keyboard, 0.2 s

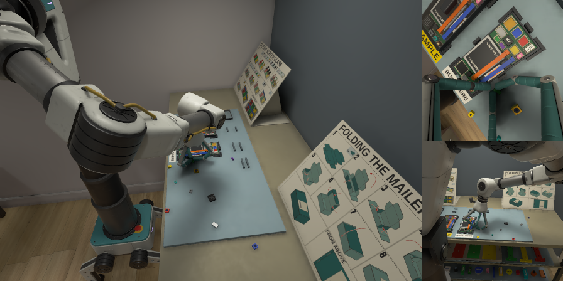R -101 639 685, -12 97 21, 47 24 -85, 9, tips 0 -10 167, 10 6 167, -10 5 167. Base. Camera 633, -2 61 79, 100 4 0

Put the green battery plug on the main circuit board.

> r2 x6 thumb 0 1 0 index -1 0 0 middle 1 -1 0
